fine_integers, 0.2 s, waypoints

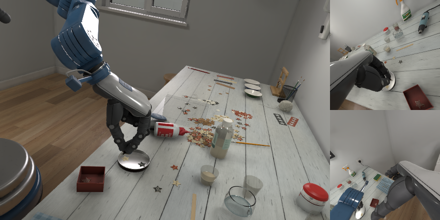R 651 -319 357, 65 37 -66, 44 -89 -7, 136, tips 21 -15 175, 30 148 177, 6 149 178, -18 150 173, -40 147 146. L 888 -159 81, 0 1 -100, -87 -49 -1, 0, tips 22 -60 176, 33 -75 177, 9 -74 178, -14 -61 80, -31 -60 72. Camera 1093 -657 453, -21 88 -43, 94 30 16
65110,-31940,35742,-25978,-5697,-11427,13630,2120,-1549,17527,2995,14844,17698,561,14914,17795,-1781,14968,17270,-3990,14700,14588,88795,-15917,8079,-26956,15861,91,0,2155,-5952,17569,3341,-7471,17729,860,-7443,17762,-1404,-6070,7963,-3114,-5960,7242

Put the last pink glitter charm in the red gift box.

65134,-31949,35719,-25988,-5711,-11440,13630,2119,-1548,17527,2995,14843,17699,560,14914,17795,-1782,14968,17270,-3990,14700,14588,87881,-17293,8121,-25525,18188,20,0,2255,-6752,17369,3297,-7210,17646,860,-7042,17561,-1412,-6046,7985,-3029,-5887,7235
